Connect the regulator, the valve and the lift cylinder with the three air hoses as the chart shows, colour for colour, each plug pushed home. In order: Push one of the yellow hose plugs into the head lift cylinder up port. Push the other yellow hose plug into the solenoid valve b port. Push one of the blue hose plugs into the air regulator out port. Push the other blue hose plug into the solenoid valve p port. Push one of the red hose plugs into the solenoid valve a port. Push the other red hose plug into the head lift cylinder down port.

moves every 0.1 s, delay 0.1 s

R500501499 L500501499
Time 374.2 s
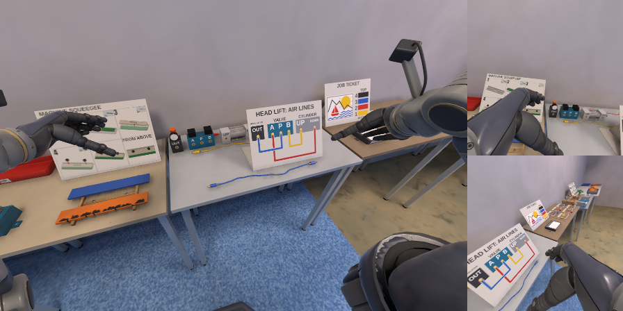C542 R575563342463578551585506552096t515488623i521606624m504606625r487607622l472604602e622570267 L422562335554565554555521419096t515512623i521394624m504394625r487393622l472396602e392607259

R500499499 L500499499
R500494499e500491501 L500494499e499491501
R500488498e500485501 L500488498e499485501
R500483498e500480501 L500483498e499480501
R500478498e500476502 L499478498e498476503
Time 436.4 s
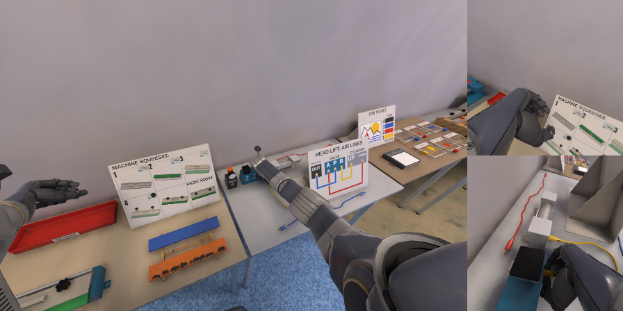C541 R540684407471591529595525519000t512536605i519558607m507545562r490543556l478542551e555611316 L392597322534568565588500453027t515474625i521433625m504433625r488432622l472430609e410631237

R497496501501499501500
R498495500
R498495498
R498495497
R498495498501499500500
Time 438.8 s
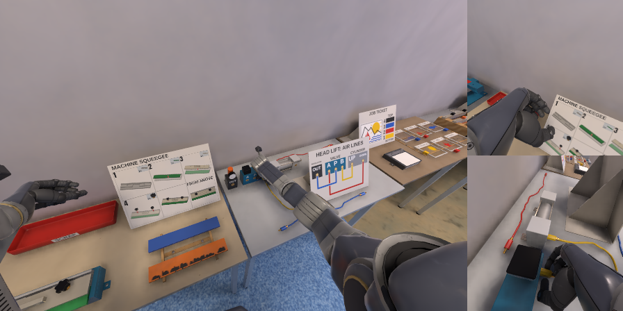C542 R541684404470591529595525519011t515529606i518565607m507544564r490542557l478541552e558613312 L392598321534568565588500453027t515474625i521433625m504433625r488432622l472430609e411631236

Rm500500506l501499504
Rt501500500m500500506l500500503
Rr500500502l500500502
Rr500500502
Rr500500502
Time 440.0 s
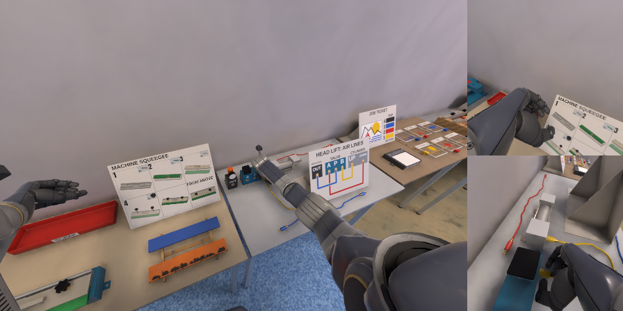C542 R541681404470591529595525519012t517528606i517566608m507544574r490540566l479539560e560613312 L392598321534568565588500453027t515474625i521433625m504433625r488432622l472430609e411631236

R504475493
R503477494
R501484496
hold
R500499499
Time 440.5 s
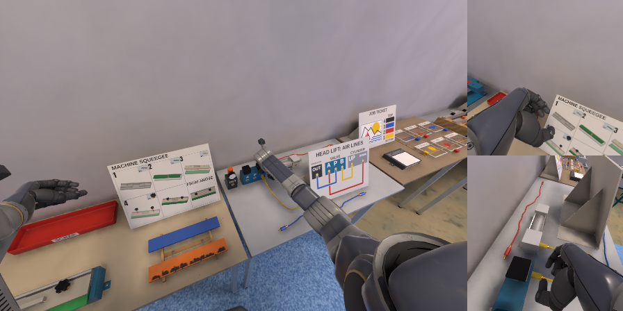C542 R542670401470591529595525520012t517528606i517566608m507544574r490540566l479539560e566615310 L392598321534568565588500453027t515474625i521433625m504433625r488432622l472430609e411631236

hold
Rt500499500i500501500
R501497497501499500500t500498500
R502491493503497499500i500501500
R503481488505494499500e517506488
R504470482506491499500e523508482
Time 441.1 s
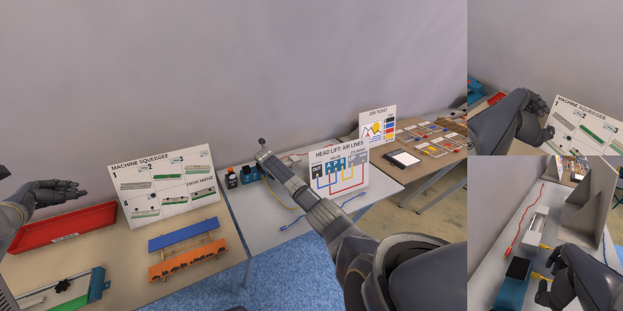C542 R543668400470590530595524522015t517526606i517567608m507544574r490540566l479539560e568616308 L392598321534568565588500453027t515474625i521432625m504433625r488432622l472430609e411631236

R505463478507489498500e525509478
R506459475509488499500e523509475
R506457475509487499500e521508474
R505457475509487500500e519507476
R505458475509487500500e518505477
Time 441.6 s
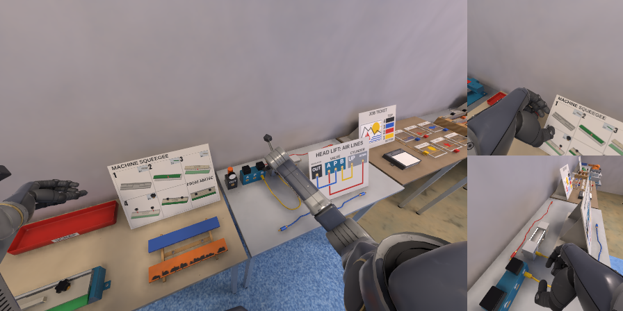C542 R545647389465586537588517544015t517526606i517568608m507544574r490540566l479539560e580621295 L392598321534568565588500453027t515474625i521433625m504433625r488432622l472430609e411631236

R506458475509487501500e516503478
R506457475509486501500e515501479
R506457475509486502500e515500481
R505457475509486503500e514498483
R505457475509486503500e514496485
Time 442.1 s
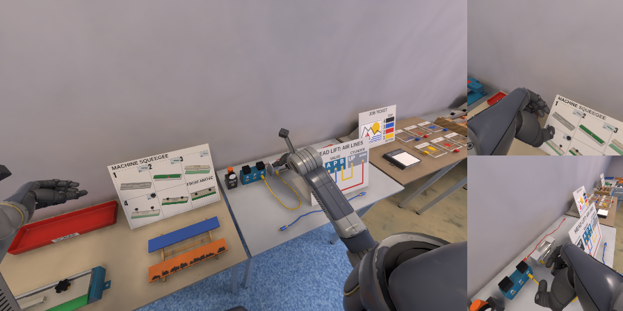C542 R548623376454579541574509566015t517526606i517568608m507544574r490540566l479539560e589624282 L392598321534568565588500453027t515474625i521433625m504433625r488432622l472430609e411631236

R506458476508487503500e514494488
R506461478508487503500e514493490
R504469482506489503500e512493493
R502479487504493503500e508494496
R501489493502496502500e505496499
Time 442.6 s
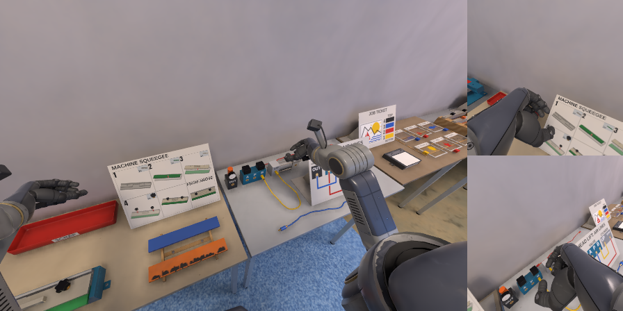C542 R550601365440570540556501583015t517526606i517568608m507544574r490540566l479539560e595622274 L392598321534568565588500453027t515474625i521433625m504433625r488432622l472430609e410631236

R501496497e503498501
Re502498502
hold
hold
B502504495
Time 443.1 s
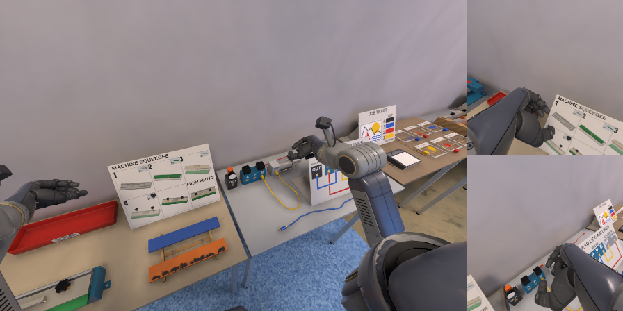C542 R550598363438568539553500585015t517526606i517568608m507544574r490540566l479539560e596621273 L392598321534568565588500453027t515474625i521433625m504433625r488432622l472430609e411631236

B506514482
B512527464
B518539449
B523546440
B524549436
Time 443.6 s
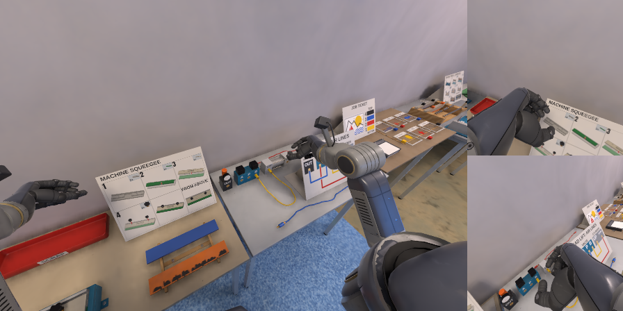C542 R549598363438568539553500585015t517526606i517568608m507544574r490540566l479539560e596621276 L391597321534568565588501453027t515474625i521433625m504433625r488432622l472430609e411631234

B523546438
B519540446
B514530460
R507502498501500500500 B508517477
R505501497
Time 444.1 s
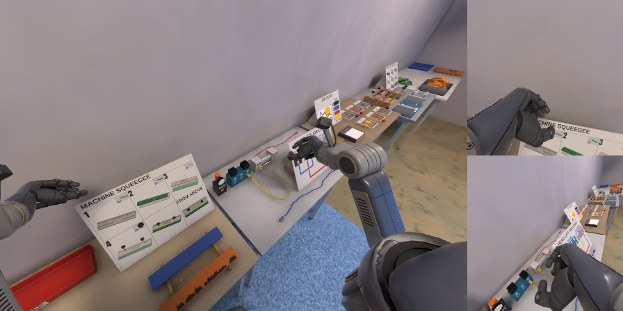C542 R551598363438568539553500584015t517526606i517568608m507544574r490540566l479539560e598621273 L393598321535568564588500453027t515474625i521432625m504433625r488432622l472430609e413631235

hold
hold
hold
hold
R497500500500497499500
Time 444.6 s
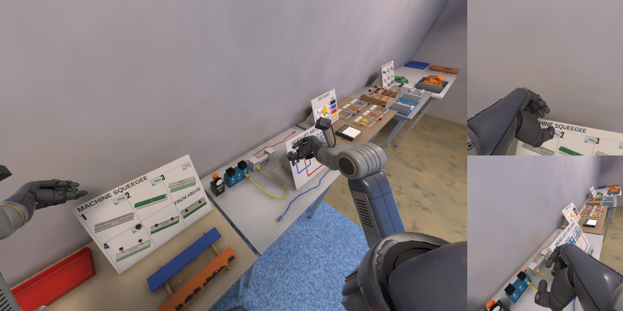C542 R550598363438568540553499585015t517526606i517568608m507544574r490540566l479539560e595621273 L392598321534568565588501453027t515474625i521433625m504433625r488432622l472430609e410631236

R499502499499494498500
R503508497498490497500
R504517497498486496500
R505529496498483495500
R505539495498482494500
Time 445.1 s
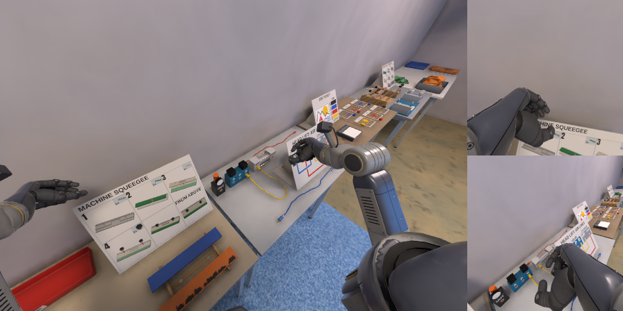C542 R550603362436572526537499593015t517526606i517568608m507544574r490540566l479539560e597621272 L392598321534568565588500453027t515474625i521433625m504433625r488432622l472430609e411631236

R505544495499482494500e495508484
R505546495499482494500e496506486
R506547495499483494500e495505490
R506548494499483494500e496504493
R505548494500482493500e498503496
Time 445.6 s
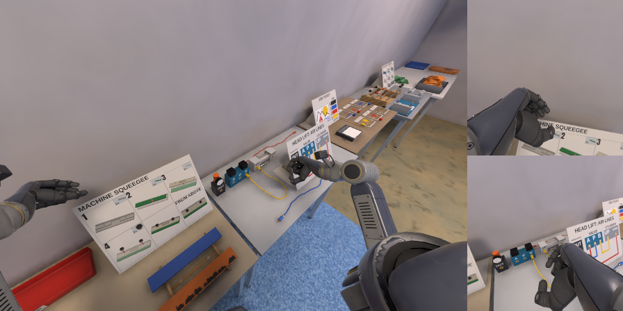C542 R553628359439580503505500600015t517526606i517568608m507544574r490540566l479539560e593626263 L392598321534568565588500453027t515474625i521433625m504433625r488432622l472430609e411631236

R505547494501482493500e499501499
R505547495501482494500
R505547495501482494500
R505547494502482493500
R505547494503482493500
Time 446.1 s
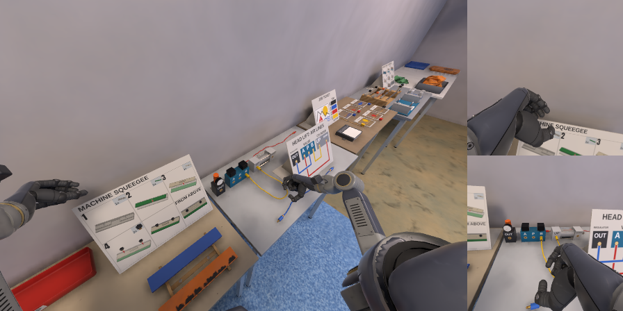C542 R556651356450585487474500597015t517526606i517568608m507544574r490540566l479539560e592627263 L392598321534568565588500453027t515474625i521433625m504433625r488432622l472430609e411631236

R505545494503482494500e503496510
R505541495503482494500
R504532497503483495500
R502522497503485496500
R501511498503488496500
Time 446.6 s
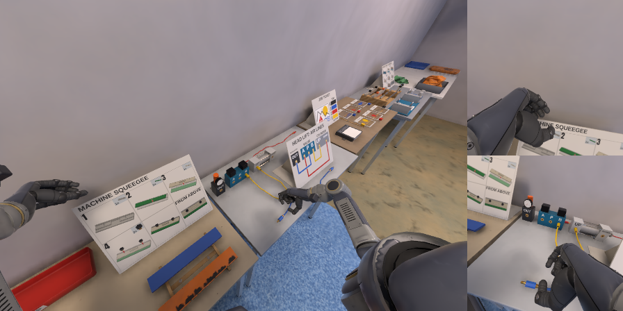C542 R559674353465591476443500582015t517526606i517568608m507544574r490540566l479539560e592626269 L392598321534568565588500453027t515474625i521433625m504433625r488432622l472430609e411631236

R500503499502492497500
hold
hold
R500501499501500500500
R500501499
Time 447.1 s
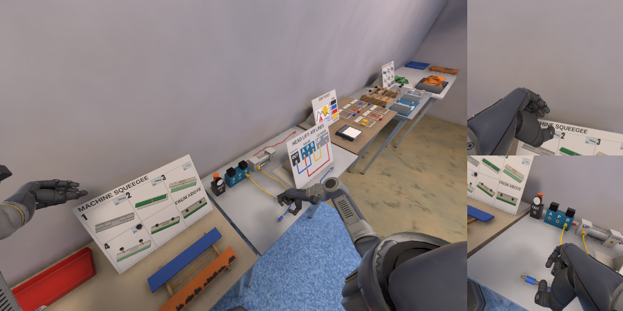C542 R560677353472593475433500575015t517526606i517568608m507544574r490540566l479539560e593624272 L392598321534568565588500453027t515474625i521433625m504433625r488432622l472430609e411631236

R500501499500500500500
hold
R499507497
R497515495
R494523492500499500500
R493527491
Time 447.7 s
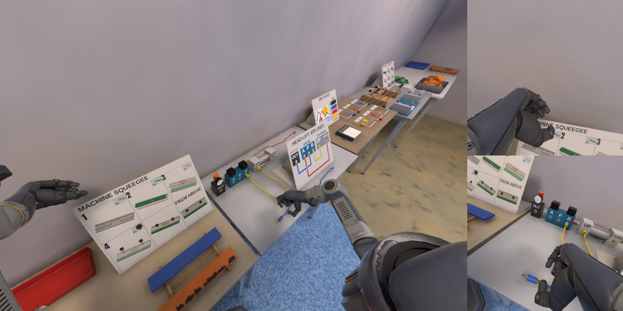C542 R559680352472593475433500575015t517526606i517568608m507544574r490540566l479539560e591625271 L392598321534568565588500453027t515474625i521433625m504433625r488432622l472430609e411631236

R493525492e495504498
R495519494
R498512496500500500500
R499507497
R500503499
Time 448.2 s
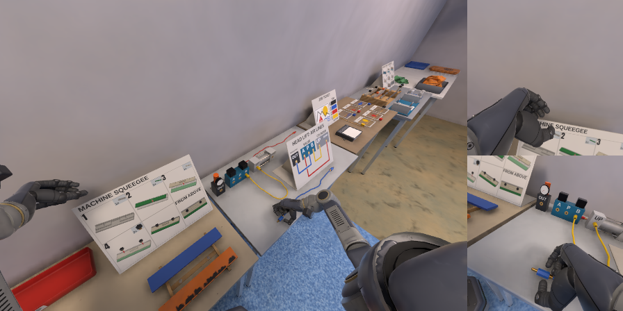C542 R556691349472593475432500574015t517526606i517568608m507544574r490540566l479539560e588628270 L392598321534568565588500453027t515474625i521433625m504433625r488432622l472430609e411631236

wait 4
R501501499t500501500
hold
hold
hold
R500502500t500500501
hold
Rt499500501
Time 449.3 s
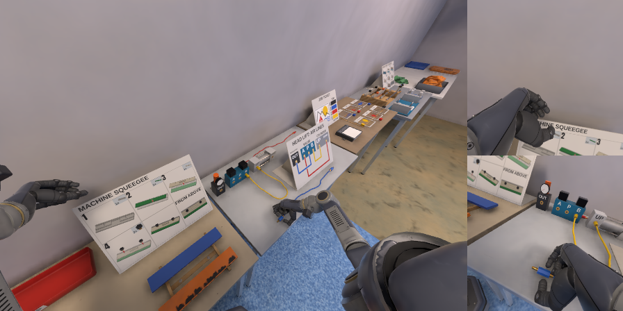C542 R556692349472593475432500574014t518526606i517567607m507544574r490540566l479539560e588628270 L392598321534568565588500453027t515474625i521433625m504433625r488432622l472430609e411631236

R500503499
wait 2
Rt499505500i500495500
Rt500505500
Ri501495500
Ri501495500
Ri500495500
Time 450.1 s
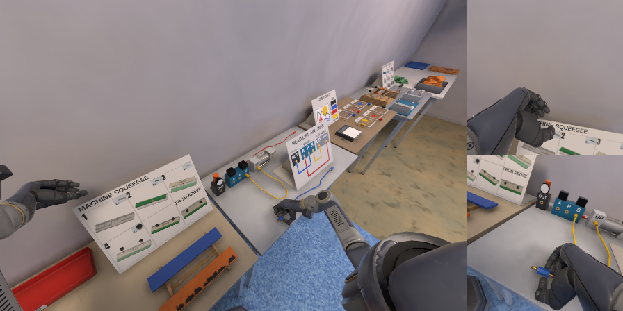C542 R556692349472593475433500574008t518530606i518562608m507544574r490540566l479539560e588628270 L392598321534568565588500453027t515474625i521433625m504433625r488432622l472430609e411631236

Rt499502500i500495500
Rt499503500i500495500
Rt500503498i501497498
Rt501513494i503489493m500500498r500500498l500501498
Rt502521488i504482487m500500497r500500497l500500497
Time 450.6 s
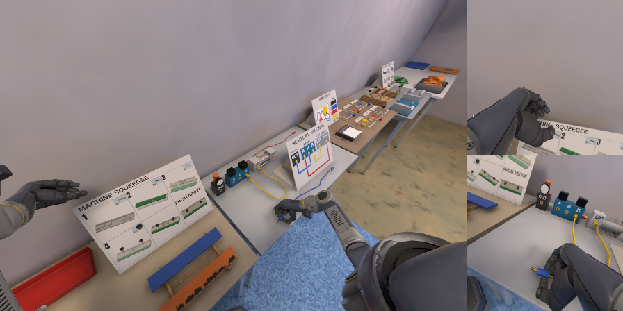C542 R556692349472593475433500574003t518532606i519558607m507544574r490540566l479539559e588628270 L392598321534568565588500453027t515474625i521433625m504433625r488432622l472430609e411631236

Rt502522487i503480485m500500497l501500497
Rt503523486i502479485m500500497r500500497l501500497
Rt503523487i504479486m500500497r500500497
Rm500500497l500500498
Rm500500497r500500497l500500498
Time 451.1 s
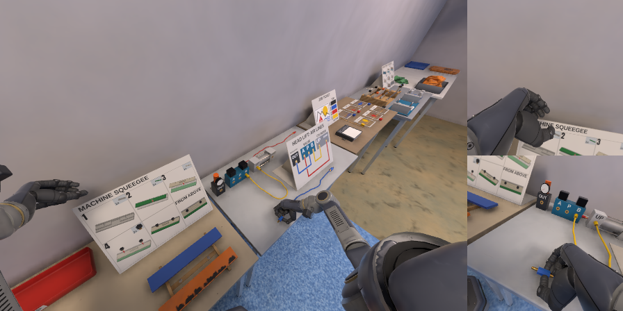C542 R556692349472593475432500574001t518534605i519557607m507544569r491540561l479539555e588628270 L392598321534568565588500453027t515474625i521433625m504433625r488432622l472430609e411631236

R499498499
R498491499t503522486m500500497r499501497l500501498
R492480497499503501500t503521487i505480486m500500497
R483470495498506501500t502517491i504483490m500500497r500501498l500501498
R473465492498509502500t502512494i503487493m500500497r500501498l500501498
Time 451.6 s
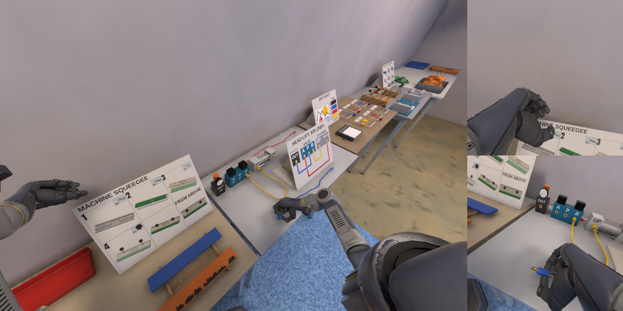C542 R554686348471592474435500576001t518534606i519557607m507544564r490541557l479540552e588628268 L392598321534568564588500453027t515474625i521433625m504433625r488432622l472430609e411631236

R465465490498511503500t502513493i503486492m500501498e491509481
R461465490498513504500t502516491i504483490r500501499l500501499e487509482
R460465490498513504500t502519489i504482488r500502500l500501500
R461465490498513504500t503521487i505480486
R461466490498513505500t503523486i505478484m500500501r499501500
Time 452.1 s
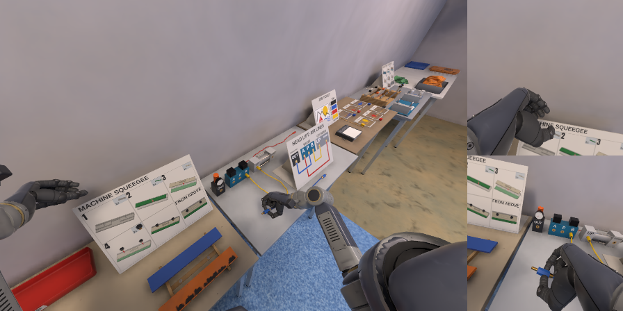C542 R534666344461590479453500588002t518534606i518557608m507545562r490543556l478542550e581634258 L392598321534568565588500453027t515474625i521433625m504433625r488432622l472430609e411631236

R460466490498513505500
R460466489498513504500e479508497
R461465489498513504500
R461465489499513505500
R461466489499513505500
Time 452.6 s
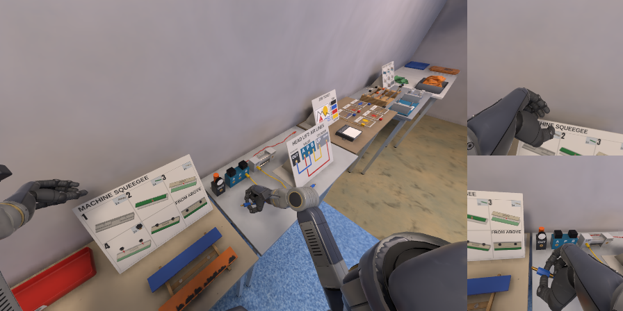C542 R512646339449585488477500597001t518534606i519557607m507545563r490543556l478542551e568639254 L392598321534568565588500453027t515474625i521433625m504433625r488432622l472430609e411631236

R461467488499513504500
R462468489499514504500
R465471491499514504500
R471481496498514504500
R480496503496514502500
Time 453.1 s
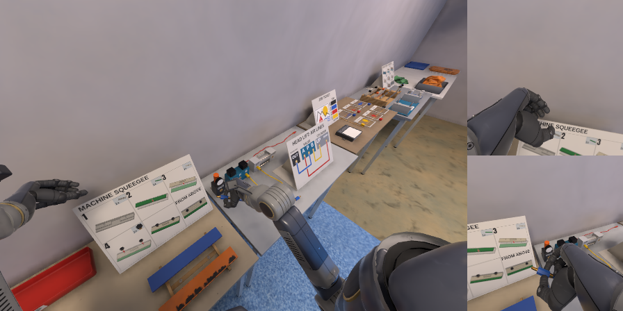C542 R493630335443582499500501600001t518534606i519557607m507545563r490543556l478542551e566638266 L392598321534568565588500453027t515474625i521433625m504433625r488432622l472430609e411631236

R490511511494514499500
R499525517492515498500
R505533519491515498500t502519489i504481488m500500499e498496513
R507534520491515498500t502515492i503485491m500501498r500501498l500500499
R507534521491515498500t502512494i503487493m500501499r500501499
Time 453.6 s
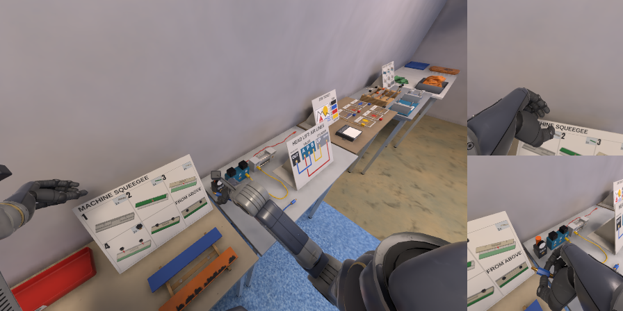C542 R488638343445583505530514594002t518534606i519557608m507545562r490543556l478542551e565636278 L392598321534568565588500453027t515474625i521433625m504433625r488432622l472430609e411631236

R507535520490515498500t502515492i503485490
R507534520490514499500t502513494i503487492
R506534521490514500500t502515492i504485490l501500501
R506534521490514500500t502518490i504483488m500499501e495492518
R507534521490514501500t502520488i504481486e495492518
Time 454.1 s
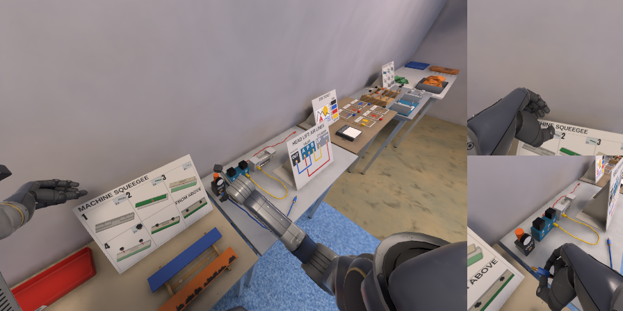C542 R491657355448585503554530579003t519534606i518557608m507546562r490544555l478542550e562634284 L392598321534568565588500453027t515474625i521433625m504433625r488432622l472430609e411631236

R507533521491514502500t503522486i505479485e494493517
R506534520491513502500t503523485i505478484
R505534520492512503500t503523486r500499500
R503534518493510503500
R501530514495507502500
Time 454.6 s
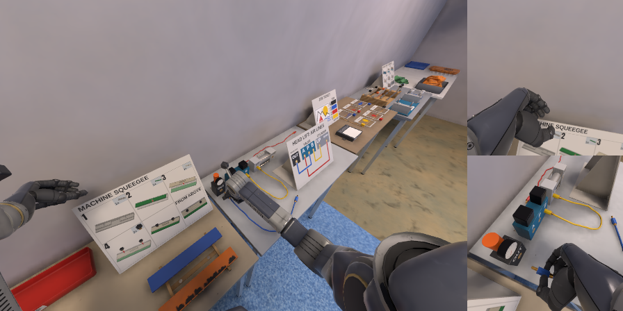C542 R494676366445583501569545557001t519534606i519557607m507545562r490543555l478542550e558630292 L392598321534568565588500453027t515474625i521433625m504433625r488432622l472430609e411631236

R499523510
R499514505500501500500
R500506501
Rt503521487i505480485
Rt502517491i504483489m500501499r500501499
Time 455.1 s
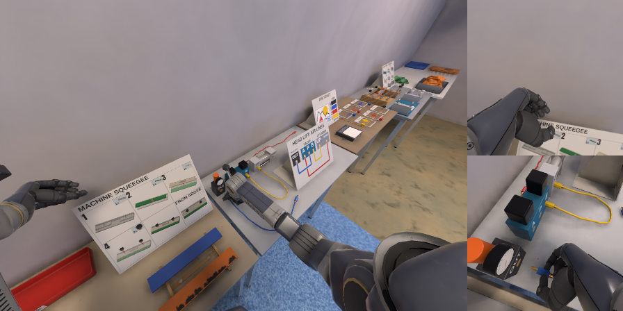C542 R493684370444583501571547552001t519534606i519557607m507545562r490543556l478542550e555629296 L392598321534568565588500453027t515474625i521433625m504433625r488432622l472430609e411631236

Rt501512494i503487492m500501498l500501499
R499500502500501500500t500510495i502489494m500500499l500500499
R496500505
R493500508t501510495m500500501l500499501
R492500509
